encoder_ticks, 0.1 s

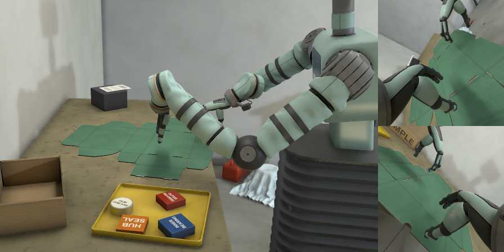R joints 53 30 -61 127 50 -127 121, 436 -27 58, 23 2 -97, 97 6 23, 65, tips 13 1 105, 18 79 106, 3 78 105. L joints 49 17 -3 87 94 -121 -11, 560 125 76, 12 1 -99, -18 98 -1, 60, tips 13 -3 105, 18 -75 106, 4 -75 105. Torso joints 222. Base. Camera 307 1300 537, 13 -93 -34, -99 -15 4
2652,2387,1350,3489,2612,605,3428,65,13,1,105,18,79,106,3,78,105,2606,2239,2019,3041,3112,669,1919,60,13,-3,105,18,-75,106,4,-75,105,222,0,0,2048

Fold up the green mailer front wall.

2631,2434,1252,3544,2442,666,3436,50,13,14,105,18,69,106,3,72,104,2626,2191,1972,3015,3039,731,1916,60,13,-3,105,18,-76,106,4,-76,105,222,0,0,2048
